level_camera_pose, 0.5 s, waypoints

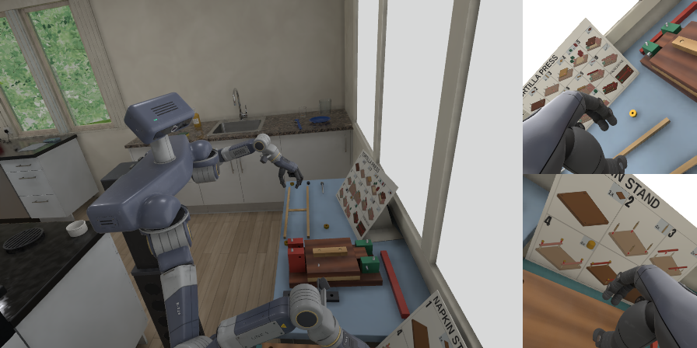R 112 740 421, -12 99 6, 95 13 -29, 40, tips 15 19 125, 24 74 125, 6 75 125, -10 40 66, -21 39 60. L 51 644 1185, 0 100 0, -97 0 23, 42, tips 15 -18 124, 24 -75 125, 7 -76 125, -10 -40 66, -22 -39 59. Base. Camera 887, -6 43 90, 99 13 0
R528685355488599506595513471040t500500500i500500500m500500500r500500500l500500500 L513661546500600500403500523042t500500500i500500500m500500500r500500500l500500500 B500500500

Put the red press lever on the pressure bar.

Ll500500499 B500501673
